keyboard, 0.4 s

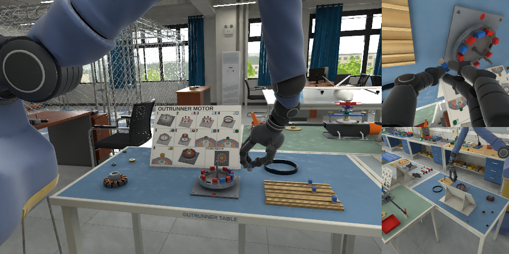R 207 349 884, -30 85 43, -92 -38 10, 0, tips 0 -11 176, 15 13 178, -15 4 176. Base. Camera 441, -1 23 97, 100 4 0

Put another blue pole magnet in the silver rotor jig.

> a62 w49 q32 j4
